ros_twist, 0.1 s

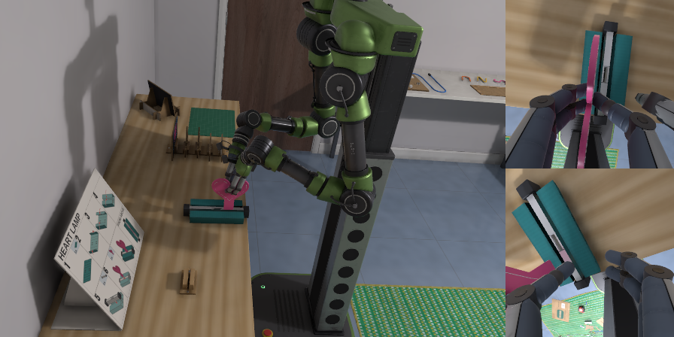R 357 -47 122, 13 12 -98, -34 -93 -15, 39, tips 0 -28 145, 12 28 147, -12 28 147. L 361 64 151, 34 0 -94, 5 -100 2, 0, tips 0 9 144, 12 -6 146, -12 -6 146. Base. Camera 446 1439 1098, -10 -85 -53, -99 5 10

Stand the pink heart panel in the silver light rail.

right_twist: {linear: {x: -0.190, y: -0.131, z: 0.011}, angular: {x: 0.16, y: -0.12, z: -0.63}}
right_gripper: {position: 0.039}
right_thumb: {thumb_x: 0.000, thumb_y: 0.000, thumb_z: 0.000}
right_index: {index_x: 0.000, index_y: 0.000, index_z: 0.000}
right_middle: {middle_x: 0.000, middle_y: 0.000, middle_z: 0.000}
left_twist: {linear: {x: 0.098, y: -0.084, z: -0.004}, angular: {x: 0.28, y: 0.02, z: 0.04}}
left_gripper: {position: 0.001}
left_thumb: {thumb_x: 0.000, thumb_y: 0.000, thumb_z: 0.000}
left_index: {index_x: 0.000, index_y: 0.000, index_z: 0.000}
left_middle: {middle_x: 0.000, middle_y: 0.000, middle_z: 0.000}
cmd_vel: {linear: {x: 0.000, y: 0.000}, angular: {z: 0.00}}
